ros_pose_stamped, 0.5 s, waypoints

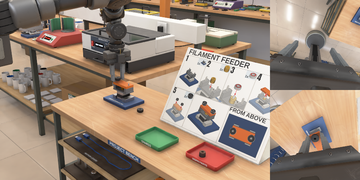R 573 -230 103, 0 0 -100, 95 -31 0, 34. L 373 104 334, 0 0 -100, 0 -100 0, 110. Base. Camera -421 -1260 596, 68 64 -36, 68 -73 -1
right_pose: {position: {x: 0.5729, y: -0.2296, z: 0.1027}, orientation: {x: 0.810, y: 0.586, z: 0.000, w: 0.001}}
right_gripper: {position: 0.0340}
left_pose: {position: {x: 0.3732, y: 0.1043, z: 0.3337}, orientation: {x: 1.000, y: 0.001, z: 0.000, w: 0.000}}
left_gripper: {position: 0.1100}
base: {forward: 0.0000, left: 0.0000, turn_left: 0.000}

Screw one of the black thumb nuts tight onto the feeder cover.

right_pose: {position: {x: 0.5722, y: -0.2298, z: 0.1030}, orientation: {x: 0.305, y: 0.952, z: 0.000, w: 0.001}}
left_pose: {position: {x: 0.3730, y: 0.1045, z: 0.3329}, orientation: {x: 1.000, y: 0.001, z: -0.001, w: 0.000}}
